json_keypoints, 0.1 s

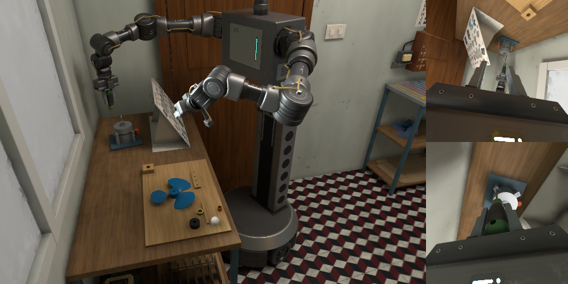R 653 -417 225, 0 0 -100, -98 -22 0, 33. L 530 114 327, 0 -78 -62, 100 0 0, 40. Base. Camera 1038 1063 842, -48 -71 -52, -82 57 -2
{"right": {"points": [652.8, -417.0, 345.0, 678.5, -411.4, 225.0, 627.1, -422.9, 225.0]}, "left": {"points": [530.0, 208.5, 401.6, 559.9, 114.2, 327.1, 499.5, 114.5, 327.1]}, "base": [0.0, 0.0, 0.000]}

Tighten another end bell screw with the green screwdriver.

{"right": {"points": [654.3, -417.3, 341.8, 672.8, -424.1, 221.8, 635.5, -410.7, 221.8]}, "left": {"points": [531.0, 207.8, 401.1, 560.7, 113.5, 326.6, 500.3, 113.9, 326.6]}, "base": [0.1, 0.0, 0.000]}
